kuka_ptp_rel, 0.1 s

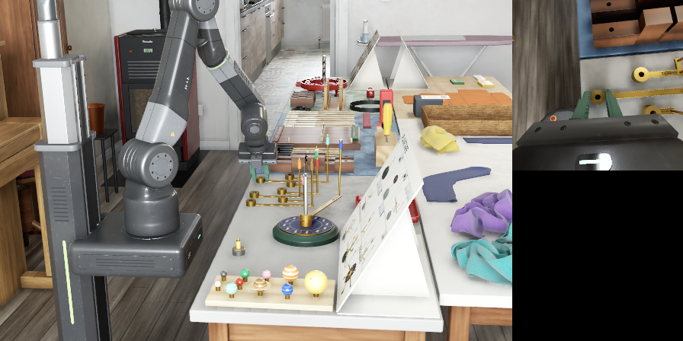R joints -49 30 109 49 25 98, 310 337 800, 0 50 -87, 100 -1 0, 27. Torso joints 354. Camera 566 -1750 1435, -12 95 -28, 99 12 -2

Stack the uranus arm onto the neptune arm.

PTP_REL {A1 -0.21, A2 -0.76, A3 -0.02, A4 -1.25, A5 0.41, A6 1.55}
GRIP(15.3)
